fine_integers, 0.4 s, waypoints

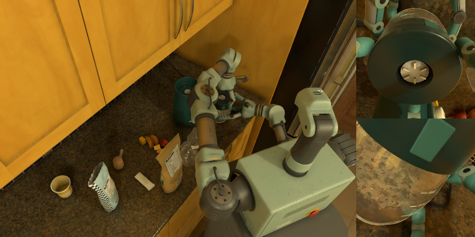R 587 -138 975, 65 74 -15, 75 -66 0, 97, tips 0 -87 144, 32 27 146, -33 24 147. L 575 -106 1055, 0 0 -100, -98 -20 0, 97, tips 0 55 147, 49 -29 146, -48 -31 146. Base. Camera -235 461 2105, 57 -24 -78, -38 -93 1
58681,-13812,97492,-18670,-8440,-16028,9736,0,-8726,14371,3228,2661,14620,-3323,2391,14676,57520,-10572,105468,-24354,19781,37,9713,0,5529,14672,4911,-2874,14553,-4833,-3115,14640,0,0,0

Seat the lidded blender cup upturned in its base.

58816,-13326,97459,-18563,-8676,-15777,13616,0,-10996,12863,5001,3658,14602,-4981,3342,14653,57141,-10927,105255,-24118,20198,-31,8251,-100,2801,14261,1411,-276,13453,-488,-1336,13633,0,-2,-2
